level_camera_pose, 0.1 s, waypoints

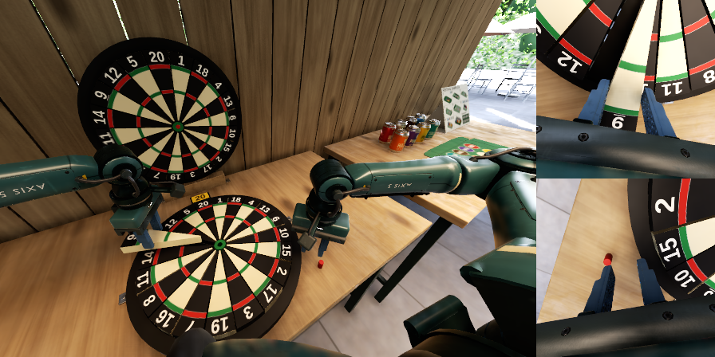R 109 398 257, 0 100 0, -95 0 31, 30. L -291 380 282, -8 100 0, 8 1 -100, 42. Base. Camera 1274, 0 59 81, 100 0 0
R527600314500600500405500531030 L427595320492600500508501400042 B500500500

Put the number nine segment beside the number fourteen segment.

R533602313500600500402500519030 L430597327491600501493500400037
